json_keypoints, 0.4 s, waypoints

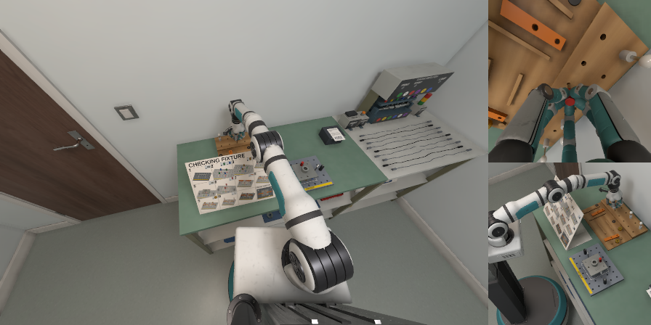R 791 237 76, 7 2 -100, 99 -10 7, 10, tips 0 -13 146, 13 -4 146, 8 11 145, -8 10 146, -12 -4 146. Base. Camera 18 189 860, 59 0 -81, 0 -100 0
{"arm": {"points": [782.4, 234.2, 195.9, 775.7, 238.7, 75.3, 805.9, 235.6, 77.3], "thumb": [0.0, -12.7, 145.7], "index": [12.7, -4.1, 145.7], "middle": [8.0, 11.1, 145.2], "ring": [-8.1, 10.4, 146.1], "little": [-12.1, -4.1, 145.5]}, "base": [0.0, 0.0, 0.000]}

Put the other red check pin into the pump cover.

{"arm": {"points": [757.2, 165.3, 226.2, 754.9, 169.2, 105.9, 774.8, 167.0, 107.1], "thumb": [0.0, 3.3, 135.7], "index": [-9.8, 2.9, 130.2], "middle": [-4.9, -6.8, 130.7], "ring": [6.9, -9.0, 129.7], "little": [9.4, 3.3, 130.1]}, "base": [-0.5, 0.2, 0.000]}
